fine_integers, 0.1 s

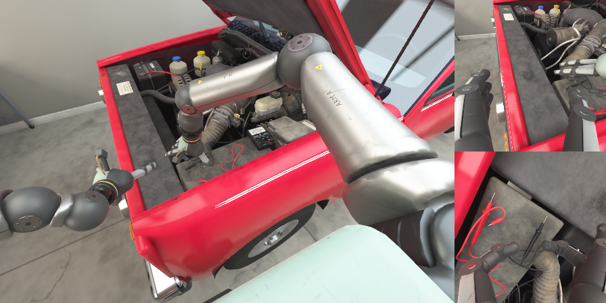R 609 -108 1059, 10 8 -99, 75 64 13, 33, tips 0 -26 129, 23 103 129, 0 25 131, -23 102 129. L 585 95 1167, 82 -23 -53, -27 -96 0, 126, tips 0 76 145, 23 -74 147, 0 -74 147, -23 -74 147. Base. Head -25 48. Camera 128 -33 1648, 60 -28 -74, -42 -91 0
60861,-10802,105919,12906,27967,1798,3341,0,-2619,12941,2303,10277,12877,0,2492,13078,-2303,10209,12926,58541,9461,116685,26058,-3627,14517,12610,0,7552,14498,2303,-7404,14655,0,-7404,14655,-2303,-7404,14655,0,0,0,-4368,8361

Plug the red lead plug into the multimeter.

59174,-8686,106335,10705,28985,1855,5501,0,-3819,13541,2303,10291,12852,0,3692,13678,-2303,10145,12975,58521,9420,116685,26059,-3635,14521,12610,0,7573,14486,2303,-7404,14655,0,-7404,14655,-2303,-7404,14655,1,-3,-4,-4373,8362
